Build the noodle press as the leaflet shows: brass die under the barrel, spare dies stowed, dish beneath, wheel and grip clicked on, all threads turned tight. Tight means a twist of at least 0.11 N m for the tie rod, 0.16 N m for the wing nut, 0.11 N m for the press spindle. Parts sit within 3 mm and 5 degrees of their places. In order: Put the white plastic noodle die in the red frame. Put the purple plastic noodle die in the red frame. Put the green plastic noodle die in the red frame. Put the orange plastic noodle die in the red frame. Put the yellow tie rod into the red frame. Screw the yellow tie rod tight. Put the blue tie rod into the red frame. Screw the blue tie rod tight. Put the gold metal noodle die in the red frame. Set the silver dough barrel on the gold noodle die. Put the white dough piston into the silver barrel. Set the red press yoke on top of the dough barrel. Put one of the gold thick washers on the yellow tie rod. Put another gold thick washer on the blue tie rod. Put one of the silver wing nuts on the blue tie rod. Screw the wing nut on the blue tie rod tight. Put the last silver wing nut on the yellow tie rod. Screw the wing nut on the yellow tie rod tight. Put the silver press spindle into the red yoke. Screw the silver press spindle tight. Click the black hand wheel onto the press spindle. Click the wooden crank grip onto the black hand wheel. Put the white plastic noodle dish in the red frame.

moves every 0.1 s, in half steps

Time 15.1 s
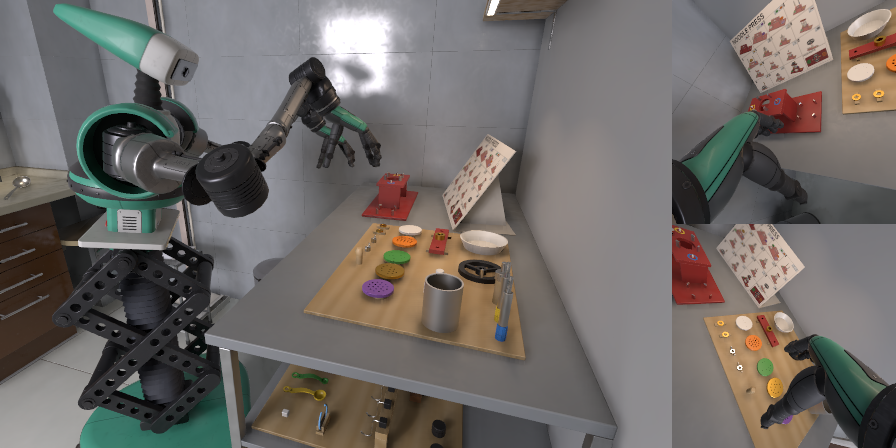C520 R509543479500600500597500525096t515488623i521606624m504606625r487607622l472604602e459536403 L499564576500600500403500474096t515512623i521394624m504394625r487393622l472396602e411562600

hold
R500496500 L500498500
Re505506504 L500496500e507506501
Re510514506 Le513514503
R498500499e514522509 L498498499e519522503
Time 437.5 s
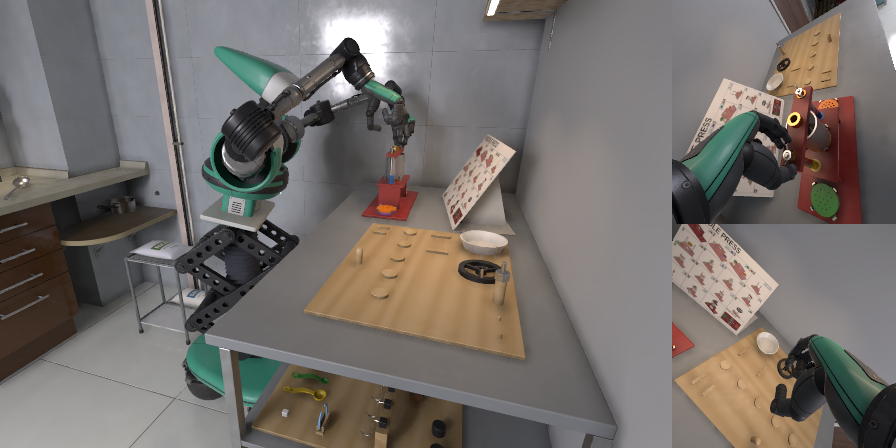C520 R534529505505600500600495496017t517524606i517570608m506543574r490540566l479539559e458521449 L560552623500600499470500595032t513478624i524430625m506431625r490460565l478460557e484528681

Ll501501502
Lt501498500i500501500
hold
hold
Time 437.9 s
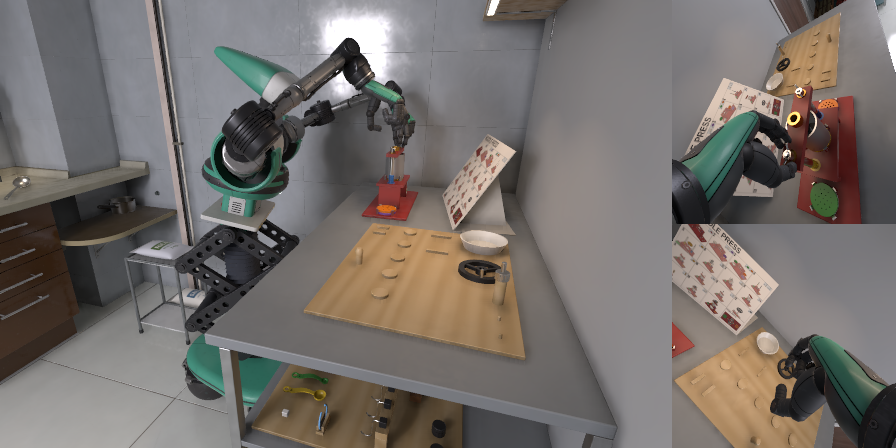C520 R534529505505600500600495496017t517524606i517570608m506543574r490540566l479539559e458521450 L560552623500600500470500595029t515475624i524431626m506431626r490460566l479461559e484528681

L500494500
L500490500
L500482500
L499476502i499501500
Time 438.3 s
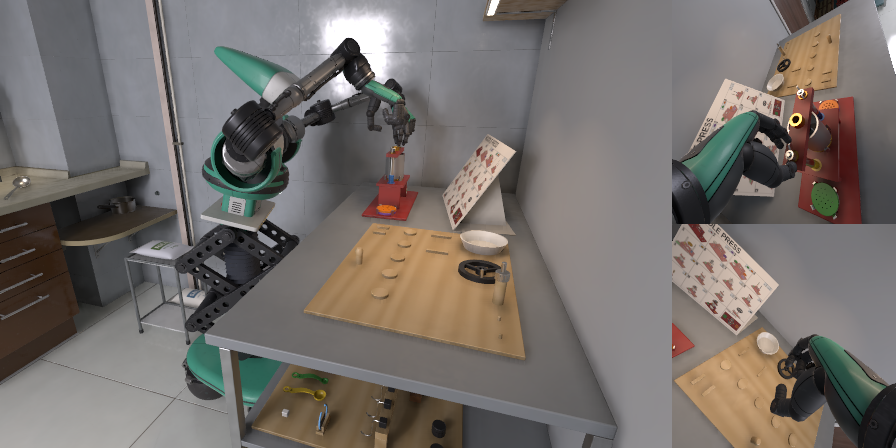C520 R534529506505600500600495496017t517524606i517570608m506543574r490540566l479539559e458521450 L561550623500600500470500595029t515475624i524431626m506431626r490460566l479461559e485527681

L497472500
L498476499i500501500e500486494
L500484500
hold
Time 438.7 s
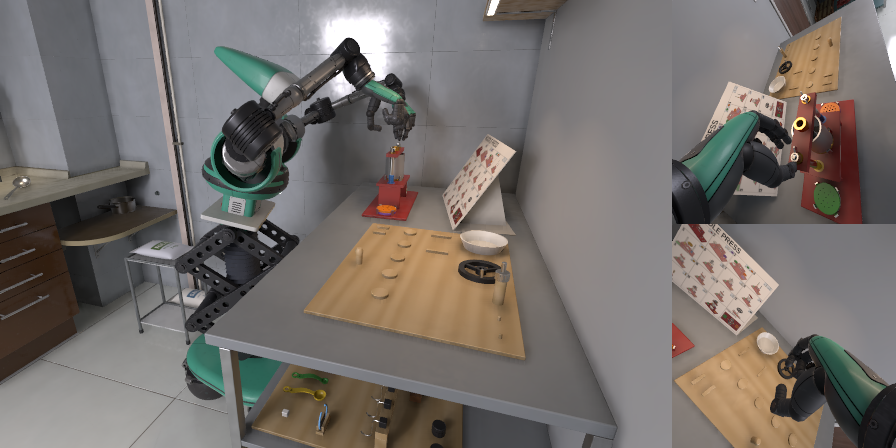C520 R534529506505600500600495496017t517524606i517570608m506543574r490540566l479539559e458521450 L560546623500600500470500595028t515475624i524432626m506431626r490460566l479461559e485525680

L500500500
hold
L500500497500498500500t500503500i500497500m500497500
L496494486500488500500i500496500
L491488474501476498500
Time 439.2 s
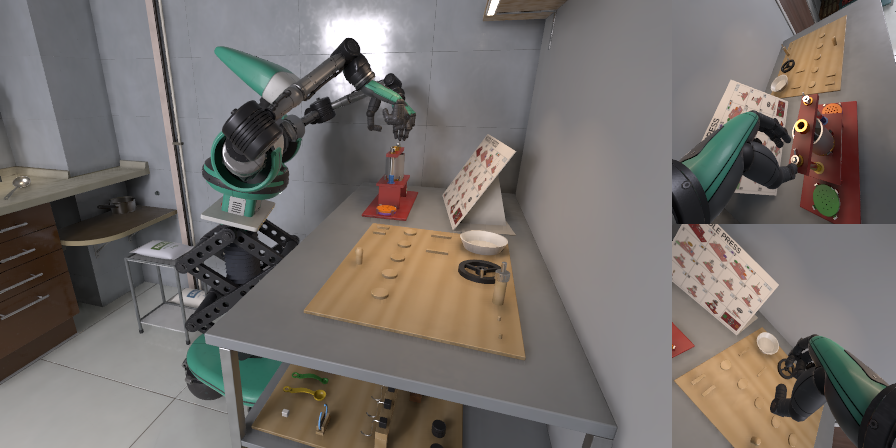C520 R535529506505600500600495496017t517524606i517570608m506543574r490540566l479539559e458521450 L560545621499600500465500594034t515477624i524429626m506429626r490460566l479461559e485525680

L485490462501464498500
L481494451500456500500
L481496445498452499500e481480505
L482496443498450499500
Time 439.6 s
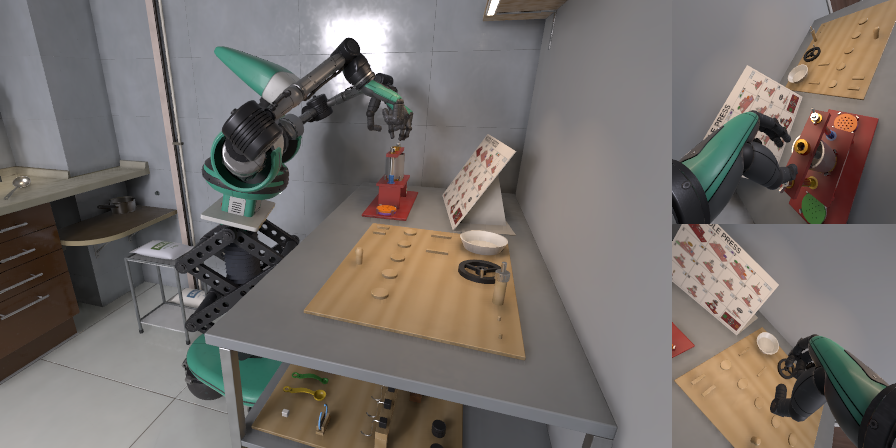C520 R534529506505600500600495496017t517524606i517570608m506543574r490540566l479539559e458521450 L557544611500600500437500578035t515478624i524428626m506428626r490460566l479461559e481522681

L483496446500450500500
L483496446500452500500
L483496446498452499500
L481496445498450499500e503456471
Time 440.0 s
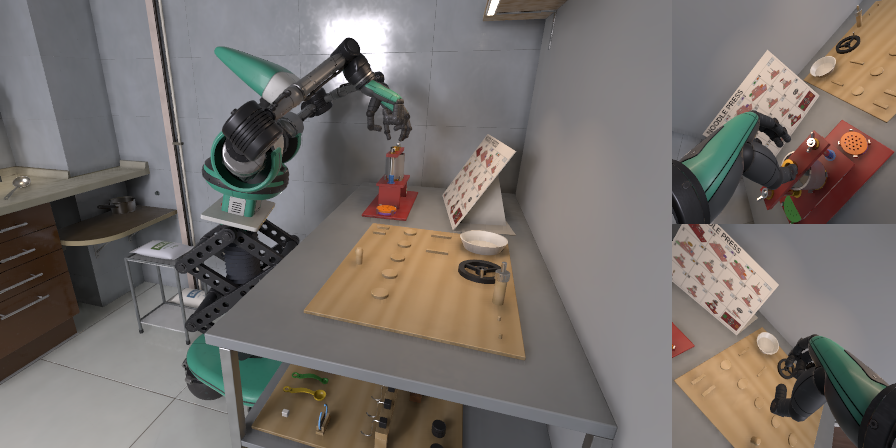C520 R534529506505600500600495496017t517524606i517570608m506543574r490540566l479539559e458521450 L553544600500600500415500552035t515478624i524428626m506428626r490460566l479461559e481516678

L483498449500452500500
L485496456500460500500
L492500472500476500500
L496498489500490500500
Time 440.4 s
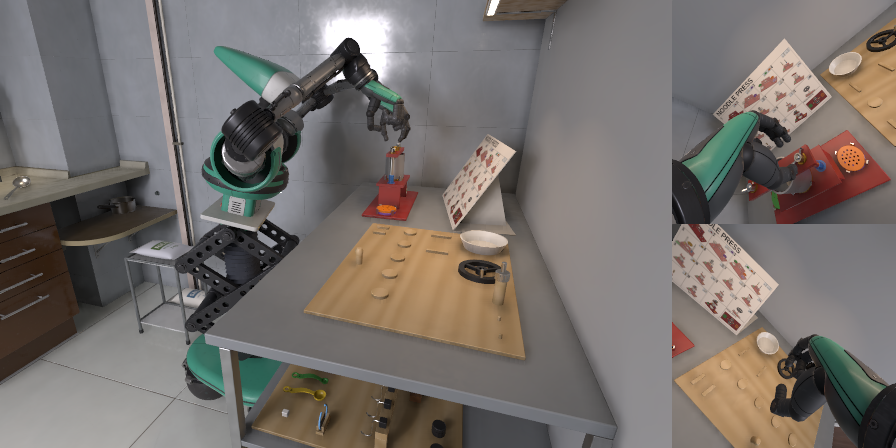C520 R534529505505600500600495496017t517524606i517570608m506543574r490540566l479539559e458521449 L551543592500600500405500530035t515478624i524428626m506428626r490460566l479461559e482508672

L500500500500498500500
hold
L499502502500498500500t500497500i500503500m500503500
L497514500500480500500t501493499i500504499m500504499r500500499
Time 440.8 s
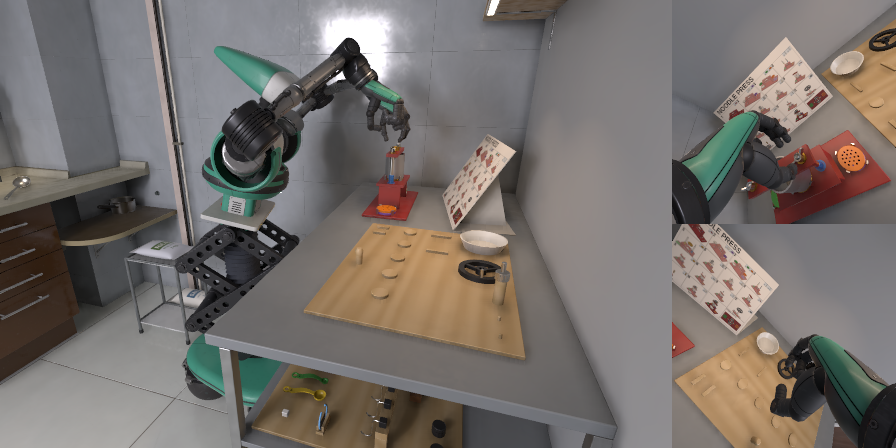C520 R534529506505600500600495496017t517524606i517570608m506543574r490540566l479539559e458521450 L551544593500600500404500528032t515476624i524430626m506430626r490460566l479461559e482508672

L498524499500460500500t500498500i500503500m500502500r500499500
L498520499500450500500t501494499i499504499m500503499r500500499e518494479
L498506499500448500500t501486497i499507499m500507498r500500497l500500498e520494473
L500500500500448500500t500502500i500499500m501500500r499500500l500500501
